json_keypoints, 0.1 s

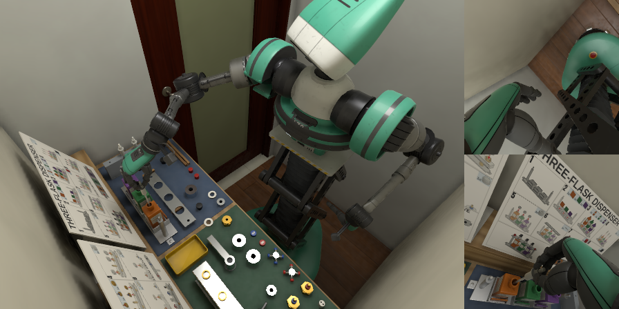R 560 -234 1116, 4 -2 -100, 95 -32 5, 2, tips 15 39 124, 23 58 125, 6 54 125, -10 42 56, -22 42 51. L 26 209 834, -37 -74 -56, 25 -66 71, 96, tips 15 12 123, 21 -106 124, 4 -106 125, -13 -107 122, -28 -104 102. Base. Camera 716 332 1846, -45 -47 -76, -72 70 0
{"right": {"points": [555.4, -231.1, 1235.7, 549.7, -230.4, 1115.4, 570.6, -237.5, 1116.4], "thumb": [15.4, 38.9, 124.2], "index": [23.4, 57.7, 125.5], "middle": [5.9, 54.3, 125.1], "ring": [-9.9, 42.2, 56.2], "little": [-21.8, 41.8, 50.8]}, "left": {"points": [69.7, 298.4, 900.8, 40.2, 171.0, 874.7, 11.4, 247.4, 792.3], "thumb": [15.1, 12.0, 123.1], "index": [21.1, -105.7, 124.2], "middle": [4.0, -106.2, 125.3], "ring": [-12.6, -106.9, 121.5], "little": [-28.2, -104.4, 102.2]}, "base": [0.0, 0.0, 0.000]}

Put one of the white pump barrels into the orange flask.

{"right": {"points": [555.1, -230.9, 1197.4, 550.6, -230.5, 1077.0, 569.5, -236.9, 1078.0], "thumb": [16.3, 52.0, 119.7], "index": [21.9, 50.0, 123.0], "middle": [5.5, 48.9, 122.5], "ring": [-10.0, 42.8, 55.6], "little": [-21.1, 41.0, 51.3]}, "left": {"points": [69.7, 298.2, 900.9, 40.3, 170.9, 874.7, 11.4, 247.3, 792.4]}, "base": [-0.1, 0.1, 0.000]}
